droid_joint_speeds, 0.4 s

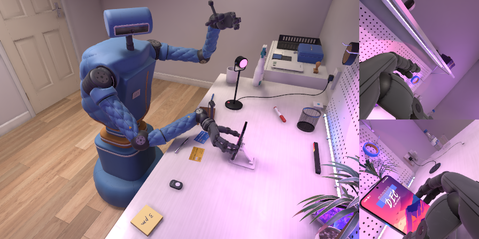R joints 62 14 -51 86 -40 -89 160, 766 -202 93, 99 0 -14, 0 -100 0, 69, tips 17 3 124, 27 89 125, 6 89 125, -14 43 56. L joints 91 30 -27 104 -99 48 -99, 587 62 490, -10 -99 -1, -96 10 -25, 96, tips 17 13 122, 29 -106 124, 6 -107 125, -18 -107 121. Torso joints 157. Camera 826 -905 690, -33 74 -59, 91 40 0

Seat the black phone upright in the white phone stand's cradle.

[0.00, -0.01, 0.00, -0.04, 0.00, 0.03, 0.01, 0.43, 0.000, 0.000, 0.000, 0.000, 0.000, 0.000, 0.000, 0.000, 0.000, 0.000, 0.000, 0.000, 0.00, 0.00, 0.00, 0.00, 0.00, 0.00, 0.00, 0.00, 0.000, 0.000, 0.000, 0.000, 0.000, 0.000, 0.000, 0.000, 0.000, 0.000, 0.000, 0.000, 0.000]
